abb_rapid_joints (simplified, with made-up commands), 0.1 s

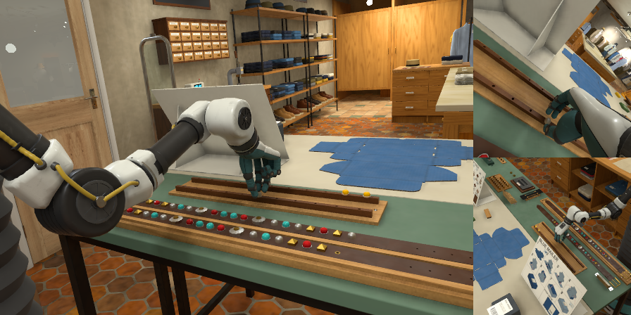R joints 24 11 84 12 -69 -2, 579 -306 40, 4 0 -100, 100 1 4, 17, tips 15 30 125, 24 63 126, 6 63 125, -10 40 66, -21 39 59. Torso joints 418. Base. Camera -109 -705 343, 81 53 -27, 52 -85 -10
MoveAbsJ [24.4,11.3,84.1,11.9,-69.1,-1.9], v10, fine, tool0;
g_MoveTo 17.4;
Set_thumb [14.6,30.5,124.7];
Set_index [23.5,62.9,125.6];
Set_middle [6.3,62.7,125.1];
Set_ring [-9.7,39.9,65.5];
Set_little [-20.9,38.8,59.5];
Set_torso [418.4];
Set_base [0.0,0.0,0.0];

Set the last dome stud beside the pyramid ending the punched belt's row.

MoveAbsJ [24.2,11.3,83.4,11.9,-68.3,-2.1], v40, fine, tool0;
g_MoveTo 8.9;
Set_thumb [14.6,37.5,124.7];
Set_index [23.5,56.9,125.6];
Set_middle [6.3,57.7,125.1];
Set_little [-20.7,38.8,59.5];
Set_base [0.1,0.0,0.0];
